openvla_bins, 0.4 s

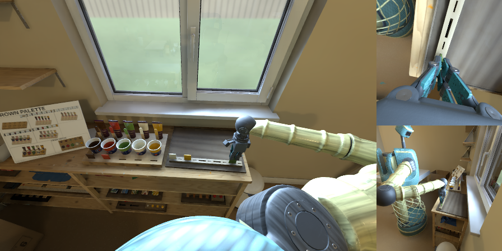R 253 170 787, 0 74 67, 9 -67 74, 4. Base. Head -37 42. Camera 741, 0 -74 -67

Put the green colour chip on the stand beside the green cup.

91 101 105 128 128 128 0 128 128 128 128 128
